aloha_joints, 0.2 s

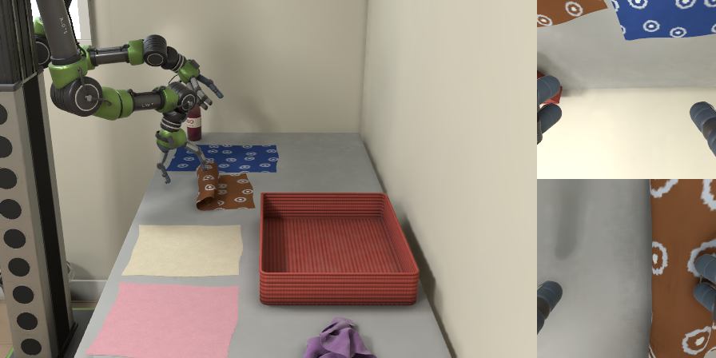R joints -47 3 82 13 -101 39, 351 65 849, 31 5 -95, 94 15 32, 101, tips 0 -59 145, 12 59 147, -12 59 146. L joints 3 -33 128 -34 -48 -81, 426 254 1028, 68 -20 -71, 28 96 0, 99, tips 0 58 146, 12 -57 147, -12 -58 146. Torso joints 786. Base. Camera 604 -1844 1587, 0 93 -37, 100 0 0
[0.061, -0.568, 2.235, -0.600, -0.833, -1.405, 0.78, 0.000, 0.058, 0.146, 0.012, -0.057, 0.147, -0.012, -0.058, 0.146, -0.818, 0.045, 1.426, 0.232, -1.767, 0.675, 0.80, 0.000, -0.059, 0.145, 0.012, 0.059, 0.147, -0.012, 0.059, 0.146, 0.786, 0.000, 0.000, 0.000]

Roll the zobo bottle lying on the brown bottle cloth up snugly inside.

[0.061, -0.567, 2.235, -0.599, -0.833, -1.407, 0.79, 0.000, 0.059, 0.146, 0.012, -0.057, 0.147, -0.012, -0.058, 0.146, -0.785, 0.094, 1.369, 0.226, -1.773, 0.642, 0.79, 0.000, -0.058, 0.145, 0.012, 0.058, 0.147, -0.012, 0.058, 0.147, 0.785, 0.000, 0.000, 0.000]
